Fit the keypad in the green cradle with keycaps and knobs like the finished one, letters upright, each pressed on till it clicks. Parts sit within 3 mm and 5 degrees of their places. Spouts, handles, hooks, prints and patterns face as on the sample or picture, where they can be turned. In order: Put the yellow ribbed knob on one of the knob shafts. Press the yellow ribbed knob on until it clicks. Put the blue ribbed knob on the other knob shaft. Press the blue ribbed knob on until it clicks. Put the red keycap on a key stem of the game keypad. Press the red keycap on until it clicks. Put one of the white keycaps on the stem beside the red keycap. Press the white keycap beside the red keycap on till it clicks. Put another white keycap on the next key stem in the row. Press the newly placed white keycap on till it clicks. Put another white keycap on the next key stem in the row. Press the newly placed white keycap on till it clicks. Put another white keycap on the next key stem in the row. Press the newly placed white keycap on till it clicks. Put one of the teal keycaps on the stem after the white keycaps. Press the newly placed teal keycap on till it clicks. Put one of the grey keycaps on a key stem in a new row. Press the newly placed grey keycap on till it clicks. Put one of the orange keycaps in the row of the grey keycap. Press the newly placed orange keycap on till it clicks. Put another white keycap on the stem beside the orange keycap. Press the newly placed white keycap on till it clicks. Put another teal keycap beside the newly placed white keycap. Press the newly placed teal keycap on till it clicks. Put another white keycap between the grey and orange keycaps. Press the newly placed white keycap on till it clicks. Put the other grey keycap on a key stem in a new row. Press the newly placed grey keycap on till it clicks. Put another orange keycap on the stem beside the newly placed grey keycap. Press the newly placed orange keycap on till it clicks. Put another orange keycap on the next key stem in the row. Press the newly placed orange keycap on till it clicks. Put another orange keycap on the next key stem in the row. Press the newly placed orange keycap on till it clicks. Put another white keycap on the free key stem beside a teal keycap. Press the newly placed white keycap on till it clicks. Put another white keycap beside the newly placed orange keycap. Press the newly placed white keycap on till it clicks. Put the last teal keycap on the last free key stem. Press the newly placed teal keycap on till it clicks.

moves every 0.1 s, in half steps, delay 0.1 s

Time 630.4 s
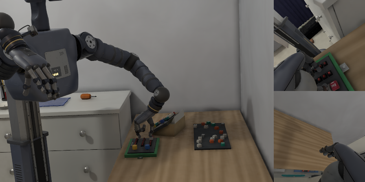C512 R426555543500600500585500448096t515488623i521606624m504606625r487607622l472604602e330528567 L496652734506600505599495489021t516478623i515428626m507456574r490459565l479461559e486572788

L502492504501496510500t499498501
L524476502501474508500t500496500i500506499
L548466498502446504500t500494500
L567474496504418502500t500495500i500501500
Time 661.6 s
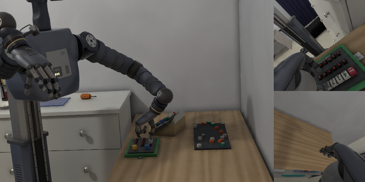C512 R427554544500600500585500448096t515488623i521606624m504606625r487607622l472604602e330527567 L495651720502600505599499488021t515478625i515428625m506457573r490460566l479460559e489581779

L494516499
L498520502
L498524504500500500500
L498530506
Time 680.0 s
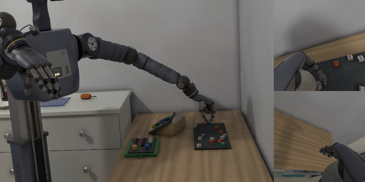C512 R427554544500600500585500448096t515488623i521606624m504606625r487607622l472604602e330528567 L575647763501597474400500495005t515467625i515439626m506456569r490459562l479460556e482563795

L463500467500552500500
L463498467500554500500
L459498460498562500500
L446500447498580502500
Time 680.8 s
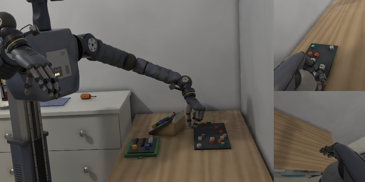C512 R427554544500600500585500448096t515488623i521606624m504606625r487607622l472604602e330528567 L550647742477597489455500590005t515467625i515439626m506456569r490459562l479460556e482573790

L418500449500608502500
L413500463500606502500
L410500474500606500500
L405500490502606500500
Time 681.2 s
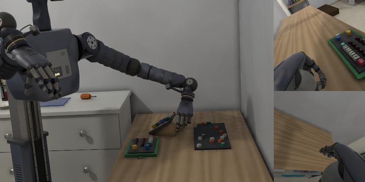C512 R427554544500600500585500448096t515488623i521606624m504606625r487607622l472604602e330528567 L531647734476597508533501594005t515467625i515439626m506456569r490459562l479460556e486578784

L400500502502606500500e508494497
L397500509502606500500e504490504
L396500515502606500500e497492508
L396502519502606500500e495492510
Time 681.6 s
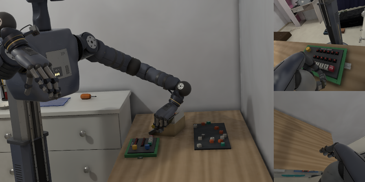C512 R427554544500600500585500448096t515488623i521606624m504606625r487607622l472604602e330528567 L512647736487597521586500551005t515467625i515439626m506456569r490459562l479460556e487577784

L408506518502596500500
L435518513502566500500
L465526507502536500500
L486518503
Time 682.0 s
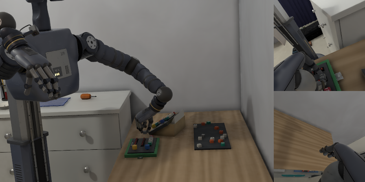C512 R427554544500600500585500448096t515488623i521606624m504606625r487607622l472604602e330528567 L495650739502597525600500492005t515467625i515439626m506456569r490459562l479460556e485577785

hold
hold
L500500500500500500500
L500502500
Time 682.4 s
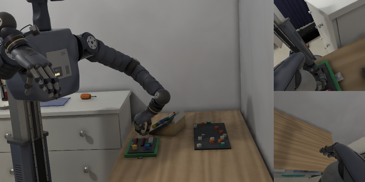C512 R427554544500600500585500448096t515488623i521606624m504606625r487607622l472604602e330528567 L495651739503597526600500491005t515467625i515439626m506456569r490459562l479460556e485578785

L502508498
L502512496500498500500
L502512498
L500512500
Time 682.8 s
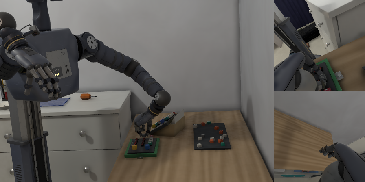C512 R427554544500600500585500448096t515488623i521606624m504606625r487607622l472604602e330528567 L495653739502597526600500492005t515467625i515439626m506456569r490459562l479460556e485579784

L498512500
L500508500
hold
L500502500
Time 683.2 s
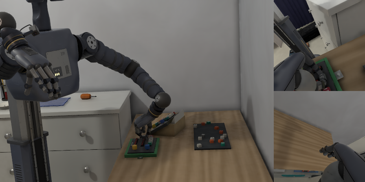C512 R427554544500600500585500448096t515488623i521606624m504606625r487607622l472604602e330528567 L495654739502597526600500492005t515467625i515439626m506456569r490459562l479460556e485580784

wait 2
Lt500497499i500502499
Lt500499500i500501500
Lt500501500i500499500
Lt500503500i500498500
L500500500t500504500i500496500
L500498500t500506500i499494500m500500501
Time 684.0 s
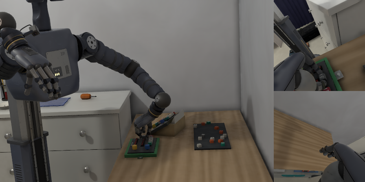C512 R427554544500600500585500448096t515488623i521606624m504606625r487607622l472604602e330528567 L495654739502597526600500492009t515470625i516437626m506456569r490459562l479460556e485580784

L500488500t500508500i499491500m500500502r500500502l500500502
L498480502498500500500t500507500m500500502
L492478503492500499500t500506500m500500502r500500502
L484482503488500501500i500499500m500500502r500500502l500500501
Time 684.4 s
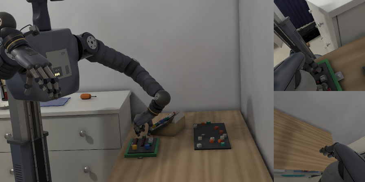C512 R427554544500600500585500448096t515488623i521606624m504606625r487607622l472604602e330528567 L495652739503597524600499492020t515477625i515428626m506456571r490459564l478460557e485578785

L478490504482500500500t500501500m500500502l500500501
L475496506478500500500r500501501
L477502506480500500500t500499500m500500501r500501501l500501501
L480506504484500501500
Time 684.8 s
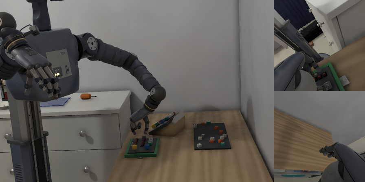C512 R427554544500600500585500448096t515488623i521606624m504606625r487607622l472604602e330528567 L489650739502600509600498492022t515479624i515428626m506456573r490460566l478460559e482569792

L488512503490500501500
L496518502l501500501
L500520500
L500522502t500501500
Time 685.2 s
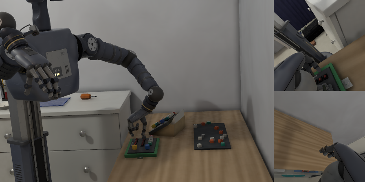C512 R427554544500600500585500448096t515488623i521606624m504606625r487607622l472604602e330528567 L488652739503600505600498492020t516477624i515428626m507456574r490460566l479461560e481568793

L498528502
L498534504
Lt498502501
L498532506
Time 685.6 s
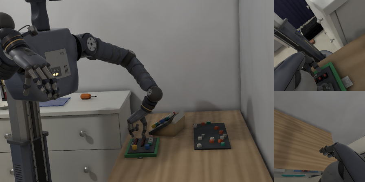C512 R426555543500600500585500448096t515488623i521606624m504606625r487607622l472604602e330528567 L488652739505600505600495492020t517477623i515428626m507456574r490460566l479461560e481568793

Lt497502502
hold
L498528506t498500502i500505500
L499512506t498499501i500506500
L504492504501496508500t499498501i500506500
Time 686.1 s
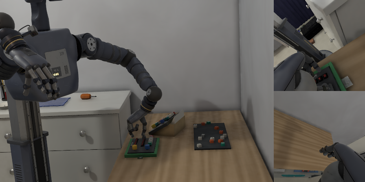C512 R426555543500600500585500448096t515488623i521606624m504606625r487607622l472604602e330528567 L487652739506600505600495492020t516478624i515430626m507456574r490460566l479461560e481567794

L522476500499476508500t500496500
L541464493499450506500t500495500
L559474491500426502500t500498499i500503499
L573490488498408500500t500497500i500504499m500500499r500500498l500500498
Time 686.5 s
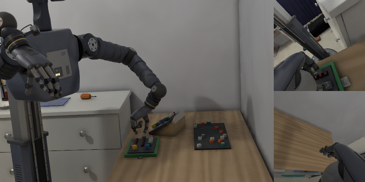C512 R427554544500600500585500448096t515488623i521606624m504606625r487607622l472604602e330528567 L494647739501600505598498518013t515474624i515435626m507456574r490460566l479461560e481562795

L583500489498400500500i500499500m500500501r499500500l500501500
L587502489498400500500i500498500r500500501
L585502489498400500500r500500501l500500501
L583500489498400498500
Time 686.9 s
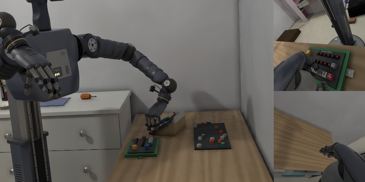C512 R428554544500600500585500448096t515488623i521606624m504606625r487607622l472604602e330528567 L511647736497600503561499580011t515472624i515435625m507456574r490460566l479462560e481559797

L581500491500400498500
L579500497500400498500
L574500500500406496500
L570500504500412496500
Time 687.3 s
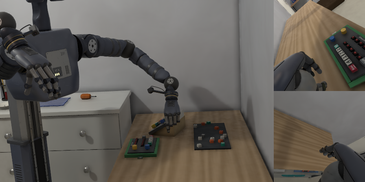C512 R427554544500600500585500448096t515488623i521606624m504606625r487607622l472604602e330528567 L529647735496600501490499599011t515472624i515435625m507456575r490460566l479461560e480554798

L558502505500426498500
R500500500 L546500508500442498500
L538500507500450498500
L536500507500454498500
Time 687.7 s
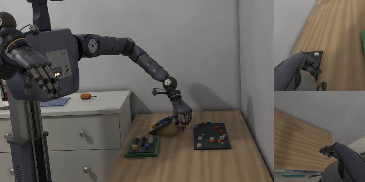C512 R427554544500600500585500448096t515488623i521606624m504606625r487607622l472604602e330528567 L541647736497600499442499581011t515472624i515435625m507456575r490460566l479461560e481553798

L536500507500454498500
L537500509500450500500
L539500511500448500500e494532498
L541500513502448498500e488546497
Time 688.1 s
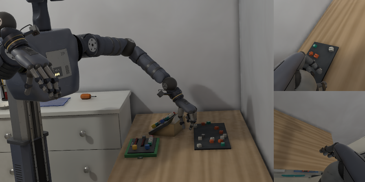C512 R427554544500600500585500448096t515488623i521606624m504606625r487607622l472604602e330528567 L549647738498600498417499556011t515472624i515435625m507456575r490460566l479461560e481556798

L548502520502438498500e487564491
L564500523502418498500e496584474
L576500526502404498500
L582498527502400498500
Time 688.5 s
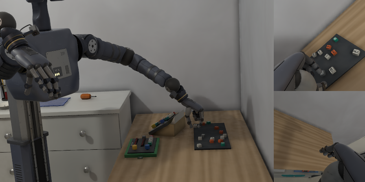C512 R427554544500600500585500448096t515488623i521606624m504606625r487607622l472604602e330528567 L559647741499600498401499516011t515472624i515435625m507456575r490460566l479461560e479568795

L580502527502398500500
L580502525502398500500
L572502522502406500500
L559506517504422500500
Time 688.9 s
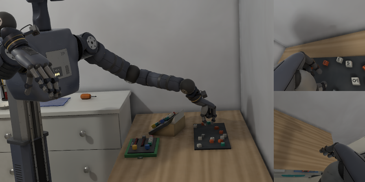C512 R427554544500600500585500448096t515488623i521606624m504606625r487607622l472604602e330528567 L579647748500600498423499436011t515472624i515435625m507456575r490460566l479461560e490589769

L549510514504436500500
L541516509502448500500
L526528506502466500500
L512530501502484500500
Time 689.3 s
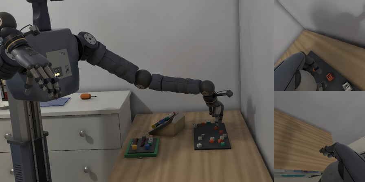C512 R427554544500600500585500448096t515488623i521606624m504606625r487607622l472604602e330528567 L589650751500600499458500409011t515472624i515435625m507456575r490460566l479461560e501587747

L504518500500494500500
hold
hold
L500500500
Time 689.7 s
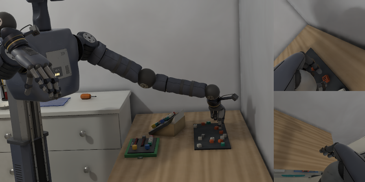C512 R427554544500600500585500448096t515488623i521606624m504606625r487607622l472604602e330528567 L590653751500600500463500407011t515472624i515435625m507456575r490460566l479461560e503586744

hold
L500504500
L500514500
L500520500
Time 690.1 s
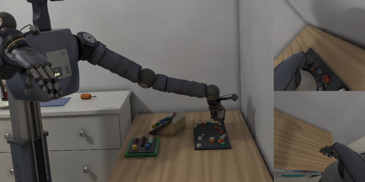C512 R427554544500600500585500448096t515488623i521606624m504606625r487607622l472604602e330528567 L590655752500600500462500407011t515472624i515435625m507456575r490460566l479461560e503586743

L500522500
L500518500
hold
L500502500
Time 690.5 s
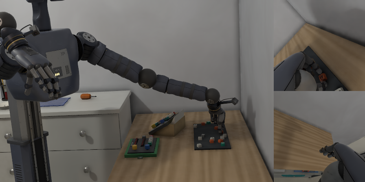C512 R427554544500600500585500448096t515488623i521606624m504606625r487607622l472604602e330528567 L590658751500600500462500407011t515472624i515435625m507456575r490460566l479461560e504586741

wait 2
Lt500495500i500503500
hold
Lt500495500i500504500
Lt500496500i500504500
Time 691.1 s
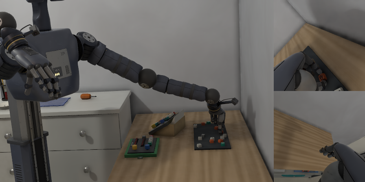C512 R427554544500600500585500448096t515488623i521606624m504606625r487607622l472604602e330528567 L590658751500600500462500407006t515468624i515437625m507456575r490460566l479461560e503586741

Lt500499500i500499500
Lt500497499i500502499m500500498r500499499l500500499
L500492500m500500497r500500497l500500498
L500474500t500496499i501505499m500500497r500500497l501500497
L494458498500504500500m500500497r500500497
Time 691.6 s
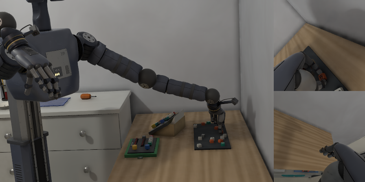C512 R427554544500600500585500448096t515488623i521606624m504606625r487607622l472604602e330528567 L590657751500600500462500407005t515466624i515438625m507456572r490460564l478461558e503586743

L477452492500510500500r500499498l500499498e472516570
L457454486500516500500i500503499m500500498e461518585
L433470480500526500500
L416488473500534500500
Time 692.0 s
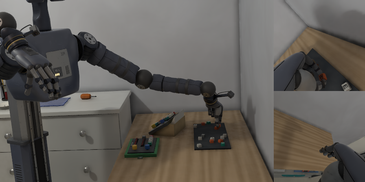C512 R427554544500600500585500448096t515488623i521606624m504606625r487607622l472604602e330528567 L583647749501600500454501411005t515467624i516439625m507456570r490459562l478460556e495590760

L404500468498536502500
L401500466498538502500
L399500465500540502500
L401502466500540502500
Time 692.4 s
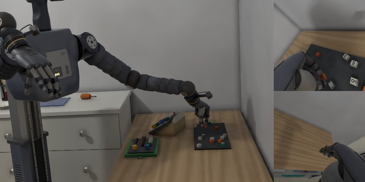C512 R427554544500600500585500448096t515488623i521606624m504606625r487607622l472604602e330528567 L563647742501600500431501427004t515466624i515438625m507456569r490459562l478460556e481591778

L400502468498538502500
L400500470498538502500e465458561
L400500476500540502500
L399502479500540502500
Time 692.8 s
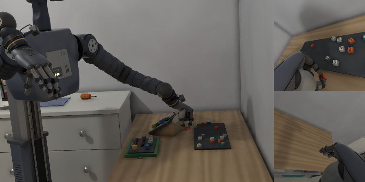C512 R427554544500600500585500448096t515488623i521606624m504606625r487607622l472604602e330528567 L541646736500600500413501450004t515466624i515438625m507456569r490459562l478460556e473582791

L397502481498538502500
L397500483498538500500
L397500487500538500500
L398502491500538502500e504430524
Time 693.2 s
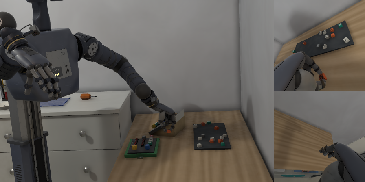C512 R427554544500600500585500448096t515488623i521606624m504606625r487607622l472604602e330528567 L518647732501600500403501478004t515466624i515438625m507456569r490459562l478460556e469570800

L400502492500538502500
L404502492500536502500
L430514494500526502500
L462526497500514500500
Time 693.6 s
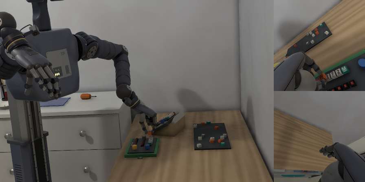C512 R427554544500600500585500448096t515488623i521606624m504606625r487607622l472604602e330528567 L497647731500600500400500505004t515466624i515438625m507456569r490459562l478460556e469560803

L486522501500506500500
hold
L500502500
hold
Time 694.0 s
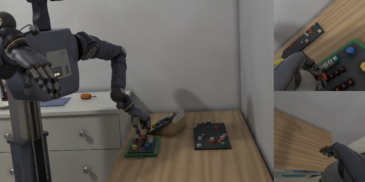C512 R427554544500600500585500448096t515488623i521606624m504606625r487607622l472604602e330528567 L494651731500600500400500509004t515466624i515438625m507456569r490459562l478460556e467563803

hold
L500504500500502500500
L500510500
L498512500500502500500
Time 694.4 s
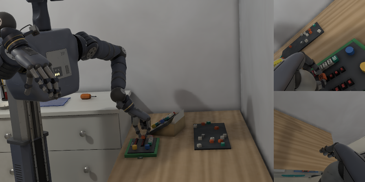C512 R427554544500600500585500448096t515488623i521606624m504606625r487607622l472604602e330528567 L494651730500600500400500510004t515466624i515438625m507456569r490459562l478460556e467564803

L500512500
L500512500
L500510500
hold
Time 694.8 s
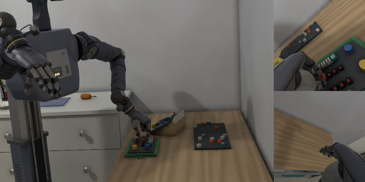C512 R427554544500600500585500448096t515488623i521606624m504606625r487607622l472604602e330528567 L494654730500600500401500510004t515466624i515438625m507456569r490459562l478460556e465566803

hold
L500502500498500500500
Lt500499500i500501500
L500500500t500501500i500499500
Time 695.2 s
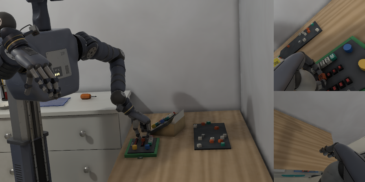C512 R427554544500600500585500448096t515488623i521606624m504606625r487607622l472604602e330528567 L494654730500600499401500511004t515466624i515438625m507456569r490459562l478460556e465566803

Lt500502500i500498500
Lt500503500i500497500
L500498500t501504500i500496500
L502490500t501510500i500492500m500500502r500500502l500500501
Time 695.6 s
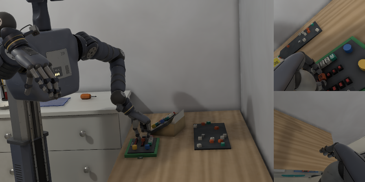C512 R427554544500600500585500448096t515488623i521606624m504606625r487607622l472604602e330528567 L494654730500600499401500511010t515470625i515435625m507456569r490459562l478460556e465565803

L504480500t500508500l500501502
L516480499498500502500m500500502r500500502l501501503
L530486501496500506500m499501503r500500502
L534494501494500505500
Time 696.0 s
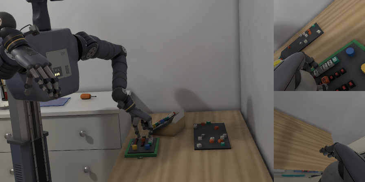C512 R427554544500600500585500448096t515488623i521606624m504606625r487607622l472604602e330528567 L497651730498600498401498511020t515478625i515428625m506456572r490459564l479461559e470560803

L530502501494500503500m500500502r500501502l500500501
L518512502
L506516502
L498518502
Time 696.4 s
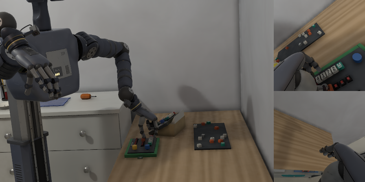C512 R427554544500600500585500448096t515488623i521606624m504606625r487607622l472604602e330528567 L501652730496600495401497511021t514478624i516428625m506456574r490460566l479461560e471559803

L498522506
L497530508
L499534510t502501500
L499536512
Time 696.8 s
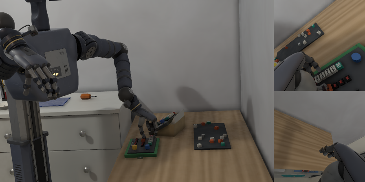C512 R426554543500600500585500448096t515488623i521606624m504606625r487607622l472604602e330528567 L501652730496600495401496511020t514477623i516428625m506456574r490460566l479461560e471559803

Lt502502501
Lt502502502
Lt502503503
L499528508t501501502i499503500
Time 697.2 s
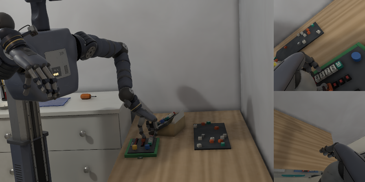C512 R426554544500600500585500448096t515488623i521606624m504606625r487607622l472604602e330528567 L501652730495600495401495511020t515477623i516428625m506456574r490460566l479461560e471558803

L499512510t500500502i499504500
L505492508t500499501i500504500
L530474507500502496500t499499501i500504500
L554464505500506496500t499496500i500503500
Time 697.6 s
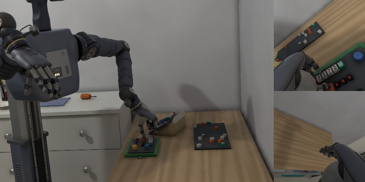C512 R428554544500600500585500448096t515488623i521606624m504606625r487607622l472604602e330528567 L504650732495600495401496512016t515475624i515433625m507456574r490460566l479461560e475553802

L580474505502508496500t500499500i500501500
L600490506502510498500t500497499i500503499m500500498r500499498l500500498
L608498507500510498500t500499500i500501500m499500500r500499500l501500500
L610500509500510498500t500497500i500503500m500500499r500500499l500500499
